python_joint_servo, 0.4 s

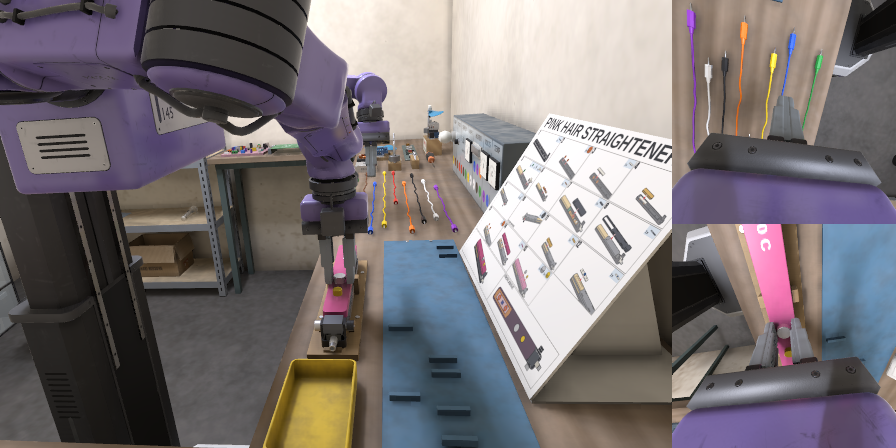R joints 88 31 70 120 52 86 -23, 356 -54 63, 0 0 -100, 100 -2 0, 22. L joints 97 94 70 107 80 88 -108, 403 414 121, -1 -34 -94, -100 2 0, 0. Torso joints 785. Base. Camera 423 -661 348, -10 94 -32, 99 9 -7
right.servo_j([1.533, 0.542, 1.213, 2.088, 0.912, 1.497, -0.402])
right.gripper.move(0.022)
left.servo_j([1.691, 1.632, 1.222, 1.872, 1.398, 1.534, -1.879])
left.gripper.move(0.000)
torso.move(0.785)
base.move(0.000, 0.000, 0.000)

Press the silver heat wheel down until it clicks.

right.servo_j([1.563, 0.554, 1.230, 2.109, 0.937, 1.520, -0.413])
